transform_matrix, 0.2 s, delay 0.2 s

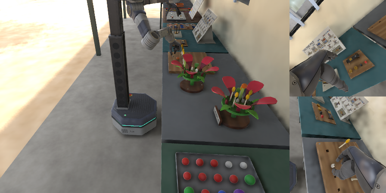R 379 -76 900, -1 0 -100, 71 71 -1, 14, tips 16 26 125, 16 67 125, 6 44 74, -10 40 66, -21 39 59. L 371 372 1111, -1 0 -100, -100 0 1, 96, tips 15 12 123, 21 -106 124, 4 -106 125, -13 -107 122, -28 -104 102. Base. Camera 272 -1591 1519, -8 81 -58, 100 9 -2
right matrix: -0.709 0.706 -0.012 0.379 0.706 0.709 0.001 -0.076 0.010 -0.008 -1.000 0.900; gripper: 0.014; thumb: 0.016 0.026 0.125; index: 0.016 0.067 0.125; middle: 0.006 0.044 0.074; ring: -0.010 0.040 0.066; little: -0.021 0.039 0.059
left matrix: 0.001 -1.000 -0.008 0.371 -1.000 -0.001 0.000 0.372 0.000 0.008 -1.000 1.111; gripper: 0.096; thumb: 0.015 0.012 0.123; index: 0.021 -0.106 0.124; middle: 0.004 -0.106 0.125; ring: -0.013 -0.107 0.122; little: -0.028 -0.104 0.102
base: 0.000 0.000 0.000

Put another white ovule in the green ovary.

right matrix: -0.708 0.706 -0.006 0.379 0.706 0.708 0.002 -0.073 0.006 -0.003 -1.000 0.882; middle: 0.006 0.043 0.074
left matrix: 0.001 -1.000 -0.008 0.370 -1.000 -0.001 -0.001 0.371 0.001 0.008 -1.000 1.112
